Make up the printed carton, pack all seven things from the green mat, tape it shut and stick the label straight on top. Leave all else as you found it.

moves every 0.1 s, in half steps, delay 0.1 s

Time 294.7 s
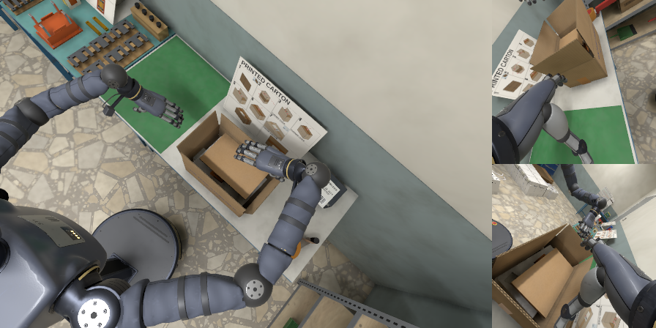C573 R537707304487598517416480551096t515464606i521629607m504631608r487631604l469625583e523670221 L447734356497600502406497535096t515536606i521370607m504370608r487369604l469375584e355713348

R523528493496542517500
R517520494497528510500
R510512497499516506500
hold
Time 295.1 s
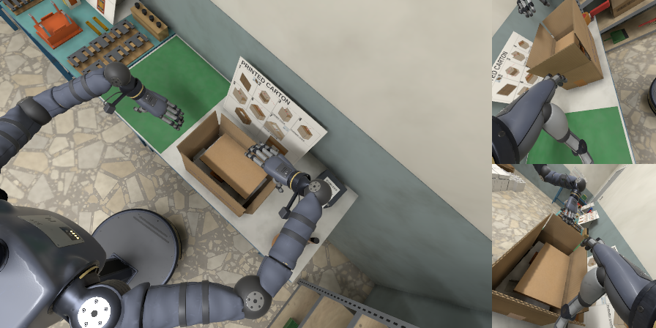C573 R541712302482597519433474569096t515464606i521629607m504631608r487631604l469625583e524673215 L447734356496600501407496536096t515536606i521370607m504370608r487369604l469375584e356713348

hold
hold
hold
Lt505497503i501499499
Lt533477511i502496497m500496500
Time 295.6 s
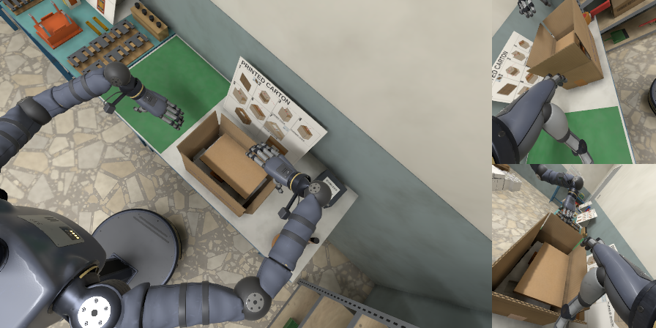C573 R541712303482596519433474570096t515464606i521629607m504631608r487631604l469625583e524673215 L447734356496600501407496536096t515536606i521370607m504370608r487369604l469375584e356713348

Lt559444506i504494496m500488500r499496499l498500500
Lt561413486i504491494m500484498r497493498l495501501
Lt527399465i504491492m500483493r496489495l493501501
Lt486413460m500490495r497493497l493501501
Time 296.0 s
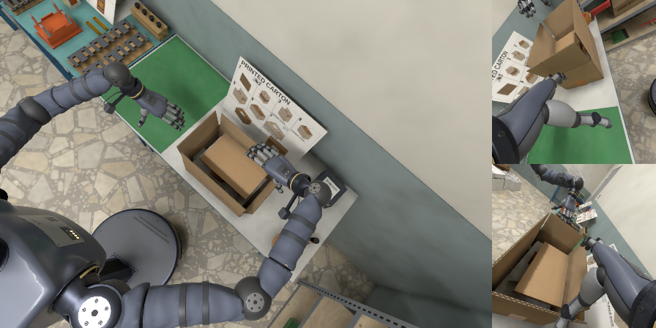C573 R541712303482597519433474569096t515464606i521629607m504631608r487631604l469625583e524673215 L447734356496600501407496536094t584467606i525361601m504354607r485362602l466376584e356713348

Lt472449476i501497497
Lt479481494m501499500r499498498
Lt488494500
R500506500 L502498498t493497500
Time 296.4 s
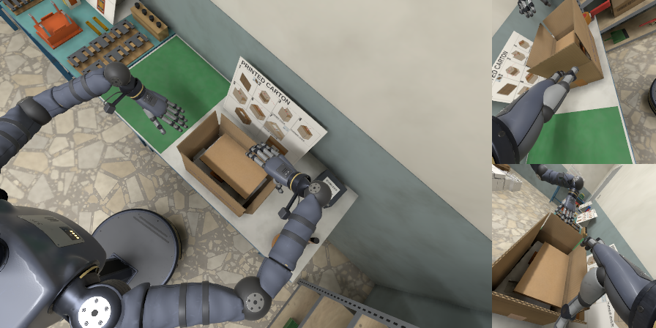C573 R541712303482597519433474569096t515464606i521629607m504631608r487631604l469625583e524673215 L447734356496600501407496536033t563399574i527357597m504347602r483357599l460377585e356713348

R500516500 L505498495
R500530500 L512498488m500500499l500500499
R500544498e500510500 L518498483
R498552500 L522496481l500501500
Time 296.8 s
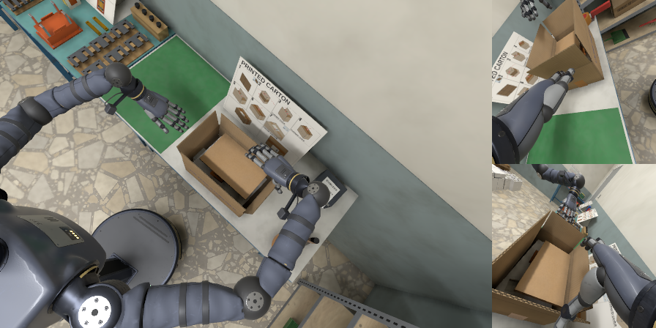C573 R540717303482597519433474569096t515464606i521629607m504631608r487631604l469625583e524675215 L449733354496600501407496536030t556396574i527357597m505347602r482355597l460377585e358712348

R496548503 L523496479
R493538509 L525494476l500500501
R491522520 L529492474502500502500m500500501
R484506529 L534490471503500504500
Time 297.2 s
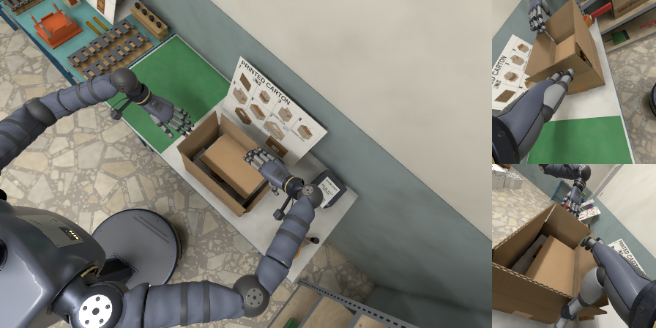C573 R540726303482597519433474569096t515463606i521629607m504631608r487631604l469625583e524678216 L453733350496600501407496536030t556396574i527357597m505346601r482355597l460377585e362712347

R478496533 L536490469503500506500
R476492534 L538494468501500506500m500500499
R474494532 L536498471503500506500m500501500l500500499
R472498530502500502500 L532502471503502508500m500498498
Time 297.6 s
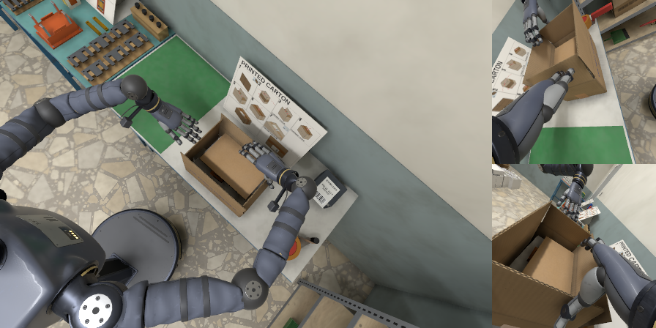C573 R535726311482597519433474570096t516463606i521629607m504631608r487631604l469625583e523678221 L462730343492600503407492535028t556396574i527357597m504350606r482355597l460377586e372710345

R472502528503500504500e497498510 L529506476503502508500m501496495
R471506526 L525512478503500508500
R471512526t499501501 L522516481503500508500m502492491
R471518524500500498500 L520520483503502508500m502493493l500500501
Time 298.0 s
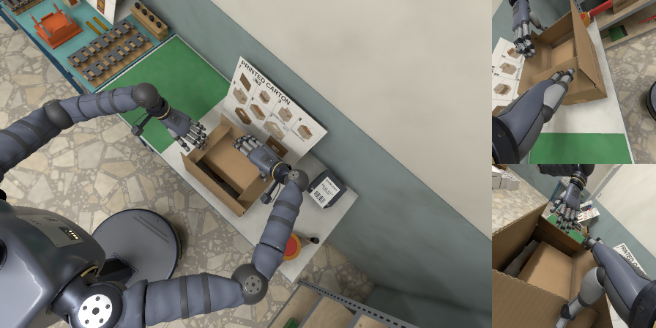C573 R529727316480596520433472569096t515463606i521629607m504631608r487631604l469625583e523679223 L467732338487599505407486535027t556396574i527357597m504352606r482355597l460377585e379708343

R475522522497500494500 L516524486501502508500m502495494
R476528519493500493500 L512526488503502508500m502495494
R478534519491500493500 L509528493503502508500
R480538517491500491500 L504528497503500508500l500500499
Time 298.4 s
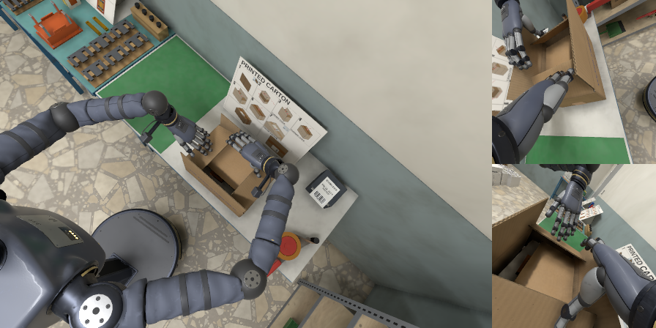C573 R525731320484597517433476570096t515463606i521629607m504631608r487631604l469625583e522679225 L470736335483598507408481535030t556396574i527357597m504346600r482355597l460377585e382708342

R484542514488500490500 L500526500503500508500m502499499
R487548510488500488500e498498527 L498520502m501500500l500500499
R491552505488500488500 L497516505501502504500m501502503
R492552503488500488500 Lm500504504
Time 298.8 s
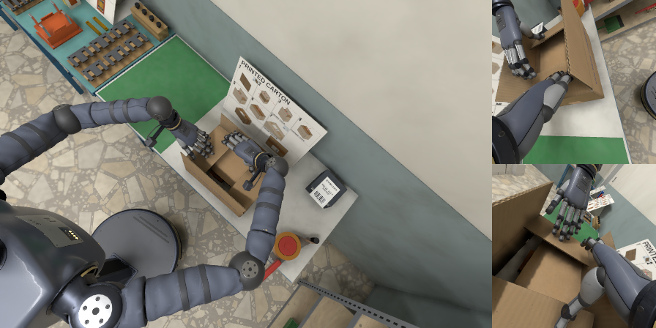C573 R522739322492599509431488572096t514463606i521629607m504631608r487631604l469625583e522680230 L470740335479597509409478535032t556396574i527357597m505342596r482355597l460377585e384709341

R496548499488500490500 L497508505501500504500m500505506
R498536498491500493500t501501501 Lm499506507
hold
Rt502501501m501498501 L498500502
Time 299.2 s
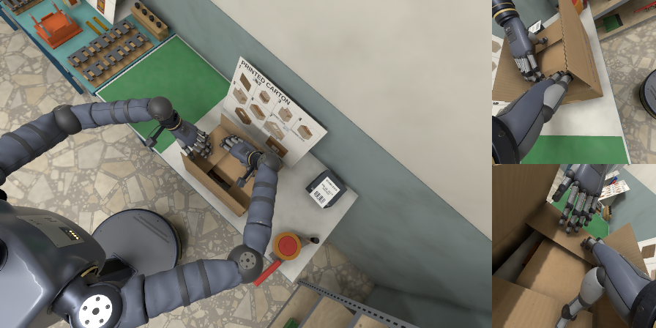C573 R521748323500600501431499572096t513463606i521629607m503632607r487631604l469625583e521680234 L470742335478597509409476535030t556396574i527357597m505346601r482355597l460377585e383710341

hold
Rt503501502
Rm501498502 L496482503
Rm501497502 L489452508
